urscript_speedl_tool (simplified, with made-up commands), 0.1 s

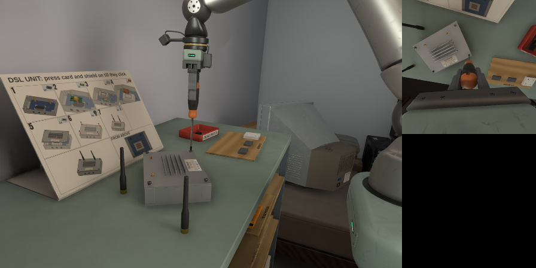R -16 104 760, 0 100 0, 13 0 99, 31. Base. Camera 322, 1 28 96, 100 -4 0

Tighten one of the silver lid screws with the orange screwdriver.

speedl(in_tool([-0.002, -0.006, 0.000, 0.00, -0.01, 2.20]), a=5)
rq_move(204)
set_base([0.000, 0.000, 0.00])
